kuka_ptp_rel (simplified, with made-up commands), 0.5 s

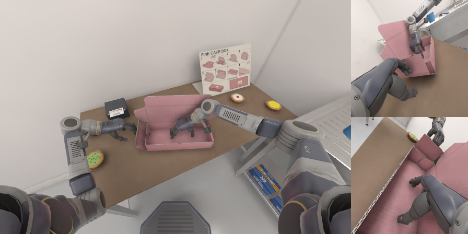R joints 31 69 -98 71 108 -55 -65, 485 -39 16, -2 3 -100, -4 100 3, 96, tips 16 -9 123, 24 105 124, 6 102 126, -10 40 66, -21 39 60. L joints 44 25 -17 81 71 -104 -69, 450 230 72, 3 -44 -90, -45 79 -40, 45, tips 15 -17 124, 23 -77 125, 7 -77 125, -10 -40 66, -21 -39 60. Torso joints 572. Base. Head 0 50. Camera 106 0 629, 64 0 -77, 0 -100 0

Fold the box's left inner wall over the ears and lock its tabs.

R: SET_middle({middle_x 0.2, middle_y 5.2, middle_z -0.7})
L: PTP_REL {A1 -5.30, A2 2.83, A3 -0.85, A4 -7.54, A5 9.33, A6 -2.98, A7 -12.30}
L: GRIP(45.1)
